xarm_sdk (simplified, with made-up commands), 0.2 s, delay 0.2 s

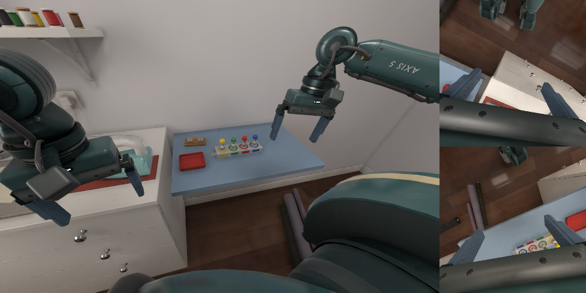R 310 -390 267, 2 10 -99, 43 90 10, 110. L 343 75 247, 0 0 -100, 0 100 0, 110. Base. Camera 105 -41 495, 70 -38 -61, -48 -88 0
right.set_servo_cartesian([309.9, -390.0, 266.9, 174.2, -1.6, 154.5])
right.set_gripper_position(850)
left.set_servo_cartesian([343.2, 74.7, 247.0, -180.0, 0.0, -180.0])
left.set_gripper_position(850)
base.move(0.0, 0.0, 0.0)

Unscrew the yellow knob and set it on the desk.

right.set_servo_cartesian([329.4, -384.6, 228.7, 171.7, -9.0, 126.7])
left.set_servo_cartesian([343.3, 74.6, 246.7, -180.0, 0.0, -180.0])
